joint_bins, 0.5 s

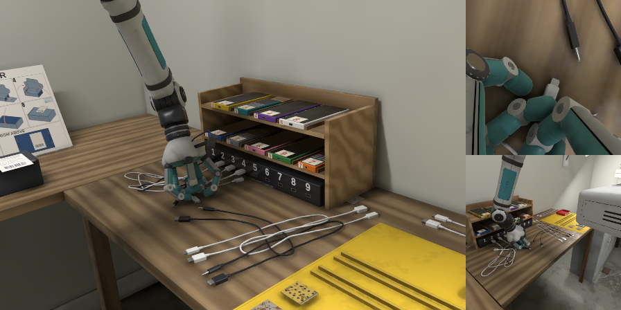R joints -26 67 88 146 -44 83, 544 123 -1, -3 -46 -89, -89 42 -18, 24, tips 0 -30 132, -21 7 91, 11 13 130, 14 0 116, 11 -10 115. Torso joints 808. Base. Camera 159 -779 459, 45 82 -34, 86 -50 -7

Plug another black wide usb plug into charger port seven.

126 124 140 109 141 129 33 128 128 128 128 128 128 128 128 128 128 128 128 128 128 128 128 128 128 128
